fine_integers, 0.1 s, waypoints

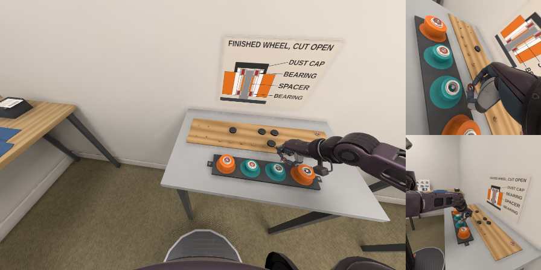R 395 -301 921, 1 -1 -100, 86 51 0, 9, tips 15 24 91, 15 53 92, 5 37 53, -8 34 48, -18 34 43. Base. Camera 128 -3 1359, 66 1 -75, 1 -100 0
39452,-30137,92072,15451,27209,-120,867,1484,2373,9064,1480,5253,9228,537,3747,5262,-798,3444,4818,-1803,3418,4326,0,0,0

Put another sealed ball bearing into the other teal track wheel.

37753,-28595,91778,14802,27713,13,0,1511,2780,8851,1581,4708,8964,537,3749,5253,-800,3515,4746,-1769,3394,4337,-12,-11,-2
